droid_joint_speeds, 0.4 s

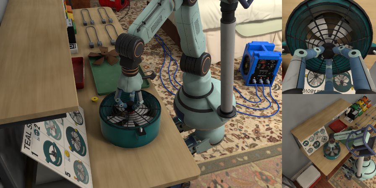R joints -37 2 99 -9 69 -24, 358 234 120, 0 -2 -100, 45 89 -2, 25, tips 0 -22 145, 16 10 145, -17 10 144. Torso joints 86. Base. Camera 529 974 772, -22 -75 -62, -96 27 1

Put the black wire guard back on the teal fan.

[0.00, 0.00, 0.00, 0.00, -0.01, 0.00, 0.81, 0.000, -0.061, 0.028, 0.071, 0.044, 0.047, -0.073, 0.041, 0.047, 0.000, 0.000, 0.000, 0.000]
